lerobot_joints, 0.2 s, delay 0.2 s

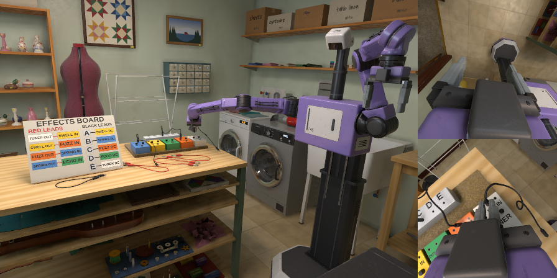R joints 97 22 -65 46 42 -67 93, 427 -781 977, -34 -57 -74, -86 51 0, 11. L joints 170 -20 -47 93 59 -116 -6, 383 394 1304, 0 0 -100, 0 -100 0, 94. Torso joints 773. Base. Camera 1305 856 1413, -50 -82 -26, -86 51 3
{"right_j1.pos": 96.8, "right_j2.pos": 22.2, "right_j3.pos": -64.8, "right_j4.pos": 46.0, "right_j5.pos": 42.0, "right_j6.pos": -67.1, "right_j7.pos": 93.3, "right_grip.pos": 11, "left_j1.pos": 169.8, "left_j2.pos": -19.8, "left_j3.pos": -46.7, "left_j4.pos": 93.0, "left_j5.pos": 59.4, "left_j6.pos": -115.5, "left_j7.pos": -6.2, "left_grip.pos": 100, "t1.pos": 773.1, "forward.pos": 0.0, "left.pos": 0.0, "turn_left.pos": 0.0}

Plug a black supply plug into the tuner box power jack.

{"right_j1.pos": 93.9, "right_j2.pos": 24.8, "right_j3.pos": -63.7, "right_j4.pos": 41.7, "right_j5.pos": 42.3, "right_j6.pos": -67.6, "right_j7.pos": 94.8, "right_grip.pos": 0, "left_j1.pos": 169.7, "left_j2.pos": -19.8, "left_j3.pos": -46.7, "left_j4.pos": 92.9, "left_j5.pos": 59.4, "left_j6.pos": -115.5, "left_j7.pos": -6.2, "left_grip.pos": 100, "t1.pos": 773.1, "forward.pos": 0.0, "left.pos": 0.0, "turn_left.pos": 0.0}
